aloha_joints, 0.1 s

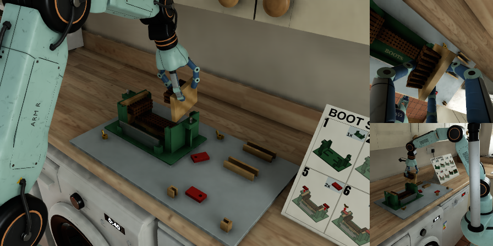R joints -14 17 87 -15 55 105, 557 91 214, 28 -11 -95, 8 -99 14, 60, tips 0 -42 148, 30 20 147, -30 19 147. Torso joints 280. Base. Camera -124 -482 658, 65 54 -53, 64 -76 2
[-0.247, 0.293, 1.516, -0.259, 0.966, 1.837, 0.42, 0.000, -0.042, 0.148, 0.030, 0.020, 0.147, -0.030, 0.019, 0.147, 0.280, 0.000, 0.000, 0.000]

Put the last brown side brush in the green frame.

[-0.274, 0.400, 1.371, -0.259, 1.142, 1.923, 0.32, 0.000, -0.017, 0.141, 0.023, 0.004, 0.143, -0.024, 0.005, 0.143, 0.280, 0.000, 0.000, 0.000]
